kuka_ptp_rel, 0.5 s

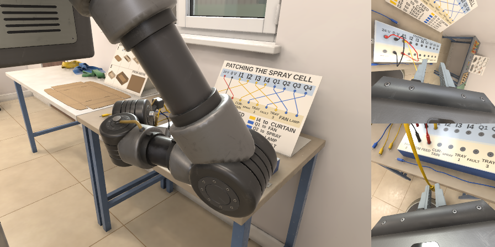R joints 22 31 -102 126 61 -64 10, 327 -82 837, 55 34 -76, 52 -85 0, 11. L joints 89 34 -91 115 -47 -10 -8, 525 41 1089, 26 -62 -74, 0 -77 64, 30. Torso joints 830. Base. Camera -83 -600 1208, 66 64 -40, 70 -71 1

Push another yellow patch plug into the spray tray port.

R: PTP_REL {A1 29.41, A2 9.57, A3 -7.52, A4 -0.16, A5 -57.47, A6 13.67, A7 53.69}
R: GRIP(0.1)
L: PTP_REL {A1 0.08, A2 0.06, A3 0.03, A4 0.36, A5 -0.07, A6 -0.19, A7 0.23}
